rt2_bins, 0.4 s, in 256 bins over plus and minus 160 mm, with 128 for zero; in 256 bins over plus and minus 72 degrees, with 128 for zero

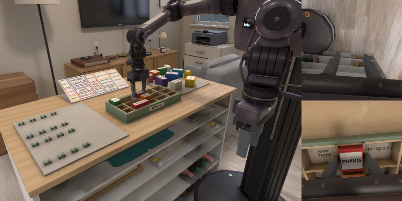R 469 -365 60, 0 0 -100, -92 -40 0, 57. L 389 298 167, 0 0 -100, 91 41 0, 51. Base. Camera 737 601 467, -30 -86 -41, -94 33 0

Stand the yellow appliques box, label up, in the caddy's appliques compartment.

0 127 127 143 128 128 127 124 128 128 128 128 128 128 137 128 128 128
